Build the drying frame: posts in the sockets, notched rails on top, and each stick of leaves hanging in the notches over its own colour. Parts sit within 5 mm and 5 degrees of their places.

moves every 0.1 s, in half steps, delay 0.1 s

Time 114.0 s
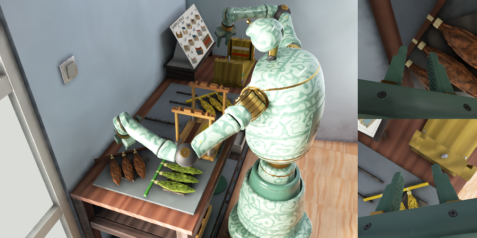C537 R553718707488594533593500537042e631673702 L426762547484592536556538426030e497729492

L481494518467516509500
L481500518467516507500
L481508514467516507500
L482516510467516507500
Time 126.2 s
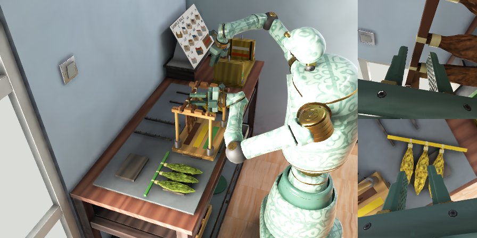C537 R536722659476594523566498575030e611676684 L505723580401499513499600500029e548737503

R476542513495464487500 L516430458500500502500
R477544515495464487500 L495418450501500504500
R479544517496464489500 L470422445e476456456
R481544518496464491500 L449432445
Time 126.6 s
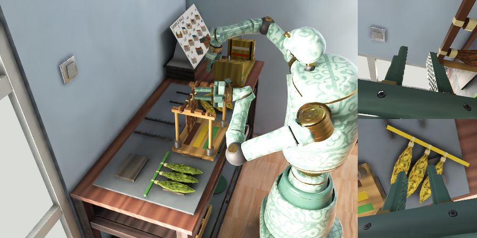C537 R531733662481597513544496590030e607682684 L508709571401498513498600500029e547736499

R483544518496464491500 L435444442
R485546517496464489500 L426460440
R487548517496462489500 L424478439e496452423
R489548517494462491500 L423494435e504458423
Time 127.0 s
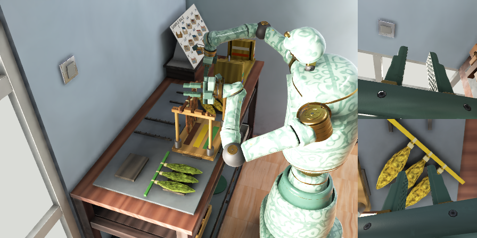C537 R527743667487599505517497598030e603688683 L494697559401498513498600500029e543725485

R493548516494464491500 L425510434e511472428
R495550515494464491500 L425522434500500498500e515482435
R492550512494464491500 L427530434e518488443
R492550512494462491500 L429534433e520490449
